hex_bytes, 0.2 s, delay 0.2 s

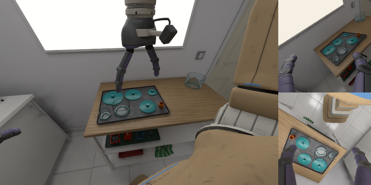R 3 146 248, 0 100 0, -78 0 -62, 126, tips 0 -74 146, 0 74 147. L -323 154 120, 26 30 92, 85 38 -37, 126, tips 0 75 146, 0 -74 147. Base. Head -38 39. Camera 1457, 0 63 78, 100 0 0

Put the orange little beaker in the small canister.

7D07288C484A8156342B88008177F88007DC7F9801801804800800800000800800800800800800800800800800800
